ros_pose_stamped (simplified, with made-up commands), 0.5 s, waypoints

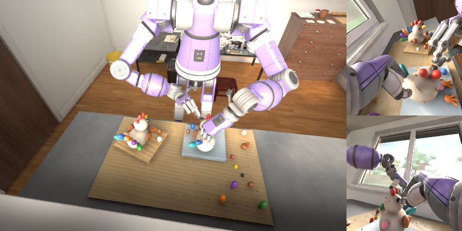R 336 24 149, 64 65 -41, 55 -1 84, 0, tips 15 38 125, 16 54 126, 6 44 74, -10 41 65. L 431 74 127, -12 0 -99, -50 86 6, 25, tips 16 -18 124, 15 -73 125, 6 -44 74, -10 -40 66. Base. Camera 911 -12 728, -69 -10 -72, -14 99 0
right_pose: {position: {x: 0.3364, y: 0.0235, z: 0.1495}, orientation: {x: 0.472, y: 0.695, z: 0.533, w: 0.101}}
right_gripper: {position: 0.0000}
right_thumb: {thumb_x: 0.0146, thumb_y: 0.0376, thumb_z: 0.1247}
right_index: {index_x: 0.0162, index_y: 0.0545, index_z: 0.1259}
right_middle: {middle_x: 0.0059, middle_y: 0.0437, middle_z: 0.0737}
right_ring: {ring_x: -0.0098, ring_y: 0.0406, ring_z: 0.0654}
left_pose: {position: {x: 0.4315, y: 0.0736, z: 0.1267}, orientation: {x: 0.262, y: -0.963, z: -0.014, w: 0.058}}
left_gripper: {position: 0.0252}
left_thumb: {thumb_x: 0.0161, thumb_y: -0.0180, thumb_z: 0.1236}
left_index: {index_x: 0.0150, index_y: -0.0728, index_z: 0.1255}
left_middle: {middle_x: 0.0064, middle_y: -0.0437, middle_z: 0.0742}
left_ring: {ring_x: -0.0099, ring_y: -0.0402, ring_z: 0.0659}
base: {forward: 0.0000, left: 0.0000, turn_left: 0.000}

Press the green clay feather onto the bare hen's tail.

right_pose: {position: {x: 0.3534, y: -0.0016, z: 0.1301}, orientation: {x: 0.548, y: 0.711, z: 0.438, w: 0.045}}
right_thumb: {thumb_x: 0.0149, thumb_y: 0.0360, thumb_z: 0.1248}
right_index: {index_x: 0.0158, index_y: 0.0579, index_z: 0.1254}
right_middle: {middle_x: 0.0057, middle_y: 0.0437, middle_z: 0.0738}
right_ring: {ring_x: -0.0098, ring_y: 0.0406, ring_z: 0.0660}
left_pose: {position: {x: 0.4927, y: 0.1316, z: 0.1288}, orientation: {x: 0.400, y: -0.916, z: -0.011, w: 0.042}}
left_gripper: {position: 0.0287}
left_thumb: {thumb_x: 0.0150, thumb_y: -0.0162, thumb_z: 0.1246}
left_index: {index_x: 0.0150, index_y: -0.0767, index_z: 0.1252}
left_middle: {middle_x: 0.0063, middle_y: -0.0437, middle_z: 0.0740}
left_ring: {ring_x: -0.0099, ring_y: -0.0402, ring_z: 0.0660}
base: {forward: -0.0003, left: -0.0003, turn_left: 0.000}
